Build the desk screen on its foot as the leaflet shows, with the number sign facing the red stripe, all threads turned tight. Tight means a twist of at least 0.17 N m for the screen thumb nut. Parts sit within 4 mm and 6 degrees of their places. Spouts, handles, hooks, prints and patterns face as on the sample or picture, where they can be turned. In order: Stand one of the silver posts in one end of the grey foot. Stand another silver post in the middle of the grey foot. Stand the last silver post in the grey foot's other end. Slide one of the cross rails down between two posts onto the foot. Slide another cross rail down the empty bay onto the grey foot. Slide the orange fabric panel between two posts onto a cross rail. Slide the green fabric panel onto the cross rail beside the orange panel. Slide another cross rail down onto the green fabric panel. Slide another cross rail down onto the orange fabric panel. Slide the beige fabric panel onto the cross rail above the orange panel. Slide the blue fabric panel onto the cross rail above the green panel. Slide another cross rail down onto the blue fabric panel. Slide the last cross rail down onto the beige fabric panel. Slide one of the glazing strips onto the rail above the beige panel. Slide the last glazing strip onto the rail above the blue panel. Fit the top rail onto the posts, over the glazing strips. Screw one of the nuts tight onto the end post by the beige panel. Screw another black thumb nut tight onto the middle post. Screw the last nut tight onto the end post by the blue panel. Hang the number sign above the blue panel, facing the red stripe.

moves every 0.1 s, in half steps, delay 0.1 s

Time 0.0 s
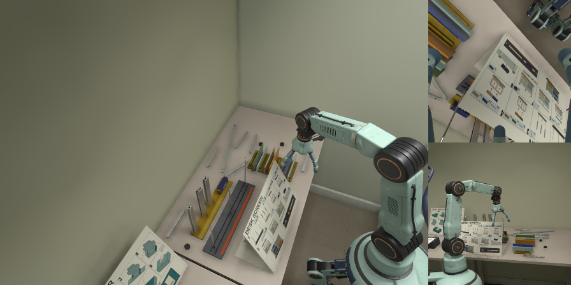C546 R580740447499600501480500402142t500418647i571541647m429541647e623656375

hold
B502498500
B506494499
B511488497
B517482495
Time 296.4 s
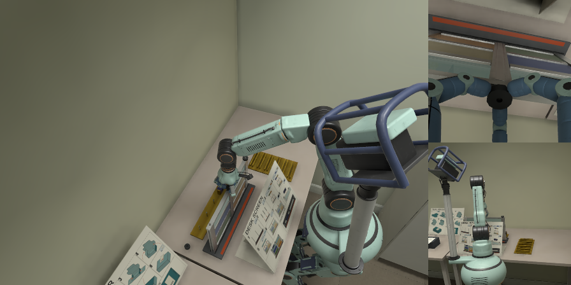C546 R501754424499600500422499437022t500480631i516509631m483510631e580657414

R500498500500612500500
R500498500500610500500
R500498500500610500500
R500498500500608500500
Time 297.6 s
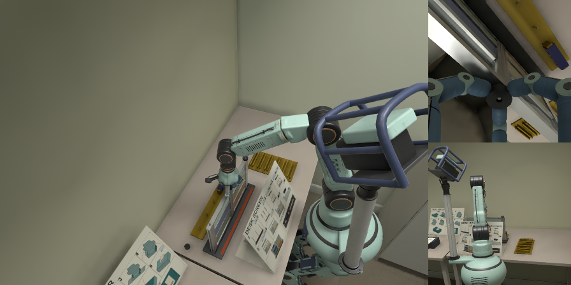C546 R501754424500600500525500597022t500480631i516509631m484509631e580657414

R500498500499608502500i494498497
R500498500500610500500
R500498500500610500500
R500498500500602500500
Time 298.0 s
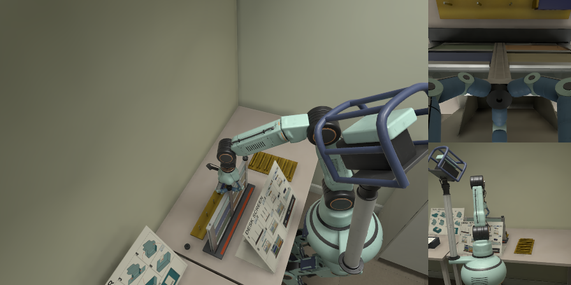C546 R501754424499600499592501539022t500480631i516509632m483509631e580657414

R500498500500566500500
R500498500
Rt500502499i495499497m504497497
R500498500500500500500t500501499i496500498m503498498
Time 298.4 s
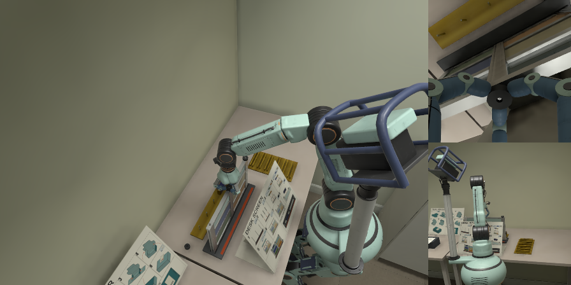C546 R501754424499600499599501511022t500480631i516509632m483509631e580657414

Rt500501500i497500499m502498499
Rt500501500i499500500m501499500
R501498498500496500500t500499500i501500500m499500500
R501498498500482500500t500497500i503501500m498501500
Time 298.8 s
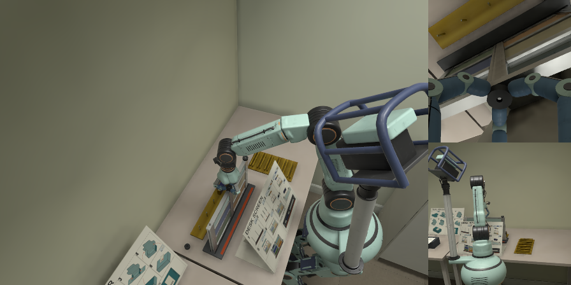C546 R501754424499600499599501512024t500480632i517510632m482510632e580657414

R500498500500462500500t500496499i503501499m497502499
R500500500500432500500
R500500500502406501500t500498500i502501500m498501500
R500500500502394501500t500499501i502502501m499501501
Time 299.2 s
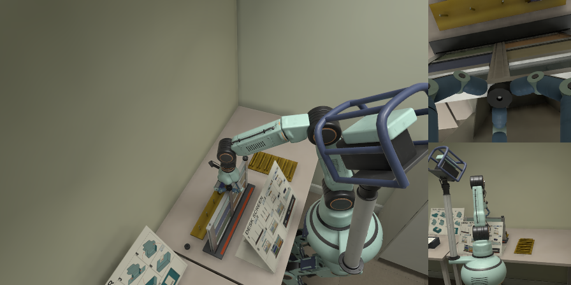C546 R501754424499600500582501557031t500476631i520511632m480511631e580657414

R500500500500390500500m499501501
R500500500500390500500
R500500500500390500500
R500500500500390500500
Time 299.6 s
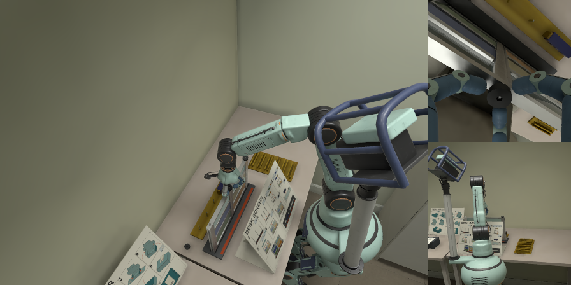C546 R501754424499600500515500599033t500475632i521512632m479512632e580657414

R500500500500388500500
R500500500500390500500
R500500500500390500500
R500500500500392500500
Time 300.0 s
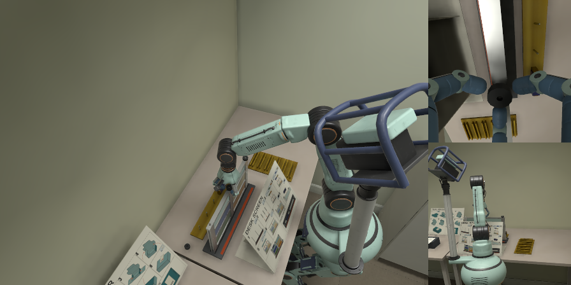C546 R501754424499600499436500577033t500475632i521512632m479512632e580657414

R500500500500392500500
R500500500500390500500
R500500500500390500500
R500500500502390501500
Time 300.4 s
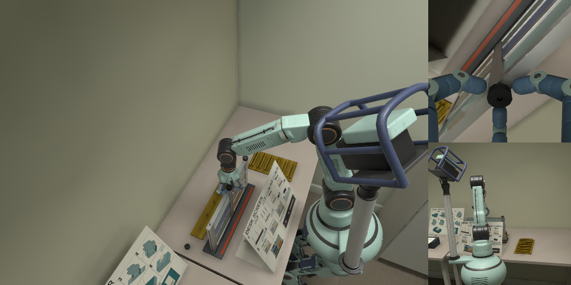C546 R501754424499600499400499506033t500475632i521512632m479512632e580657414

R500500500502390501500
R500500500500392500500
R500500500501390498500
R500500500500390500500
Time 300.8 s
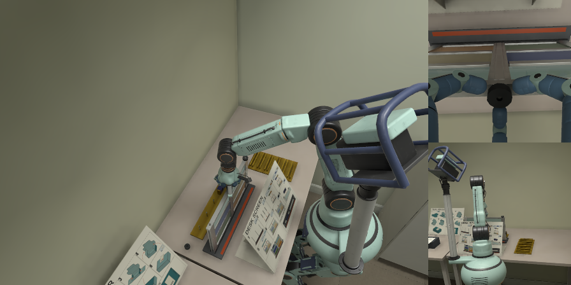C546 R501754424499600500428499431033t500475632i521512632m479512632e580657414

R500500500500390500500
R500500500500388500500
R500500500500390500500
R500500500500392500500
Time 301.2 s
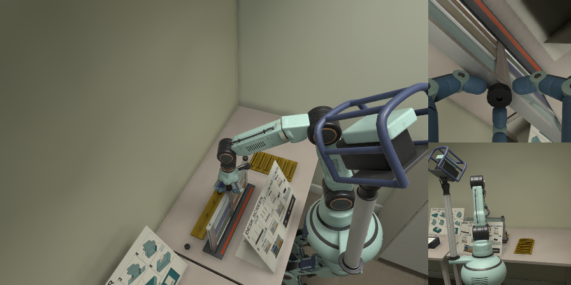C546 R501754424499600499503499400033t500475632i521512632m479512632e580657414

R500500500500392500500
R500500500502390501500
R500500500502398501500
R500500500500438500500
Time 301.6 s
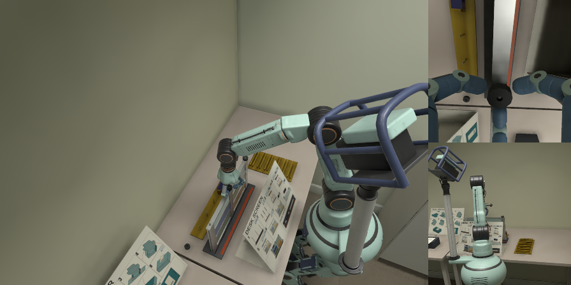C546 R501754424499600500568501426033t500475632i521512632m479512632e580657414

hold
R500500500500498500500
R500500500500500500500
hold
Rt500506500i496497500m504498500
R500500500500502500500
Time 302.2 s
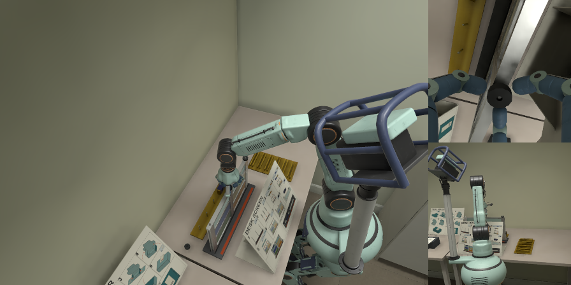C546 R501754424499600500580501440033t500475632i521512632m479512632e580657414

R502500501500506500500i496497500
R502500501500520500500t500499499i499500499m501499499
R500500500500538500500t500501498i497499497m503498498
R500500500500568500500t500504497i494497496m506496496
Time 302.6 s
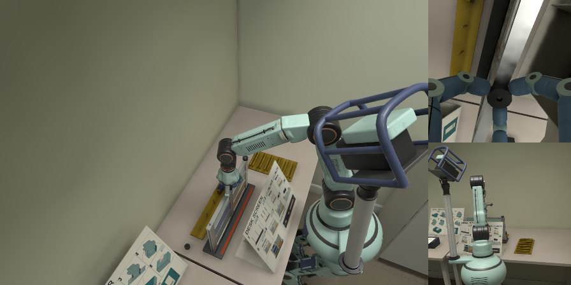C546 R501754424499600500573500432025t500479632i518510632m482511632e580657414

R500500500500596500500i493496496m506496496
R500500500500606500500t500505498m507496496
R500500500500608500500i493497497
R499498502500610500500
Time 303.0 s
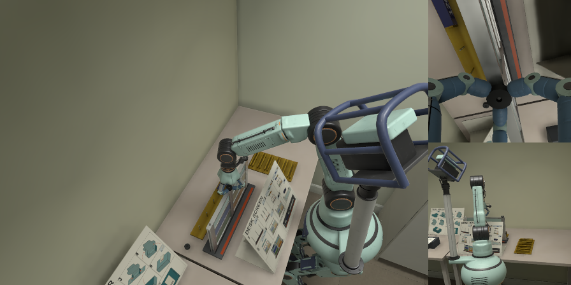C546 R501754424499600500512500401022t500481631i516509631m483510631e580657414

R499498502500610500500
R500500500500608500500i493497496
R500500500500610500500m506495496
R499500502500610500500
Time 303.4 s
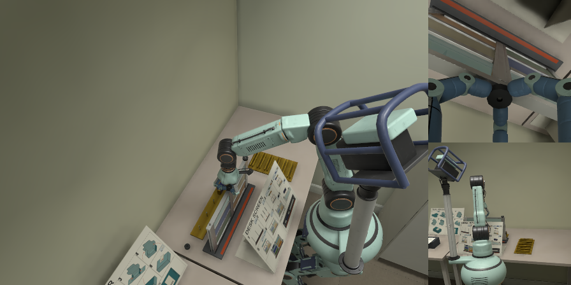C546 R501754424499600500443500418022t500481631i516509631m484511631e580657414

R499500502500608500500
R499498502499608502500
R499498502499610502500
R500500503500610500500
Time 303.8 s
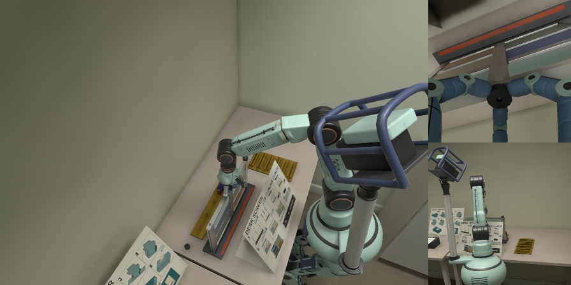C546 R501754424499600500401499486022t500481631i517509631m484510631e580657414

R500500503498610499500
R500498503500610500500
R500498503500610500500
R502500501500608500500
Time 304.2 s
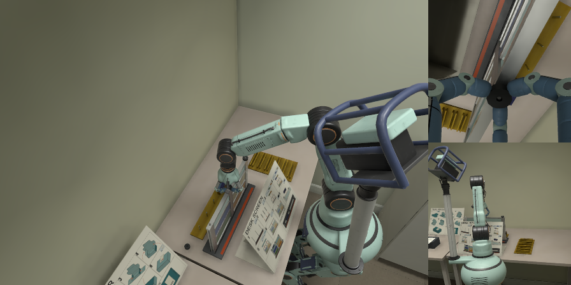C546 R501754424499600500423500563022t500481631i517509631m484510631e580657414

R502500501500610500500
R502498501500610500500
R502498501499610502500
R502498501500612500500
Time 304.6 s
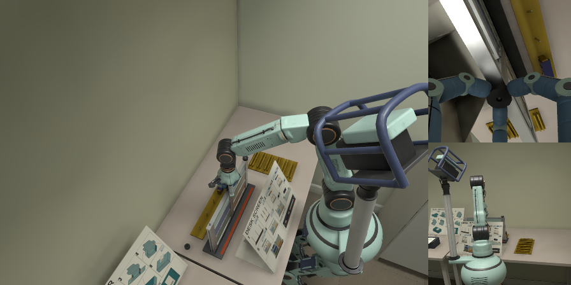C546 R501754424499600500504500600022t500481631i517509631m484510631e580657414

R502498501500608500500
R502500501500608500500i492499496m506496497
R503498500500610500500
R501498498500610500500
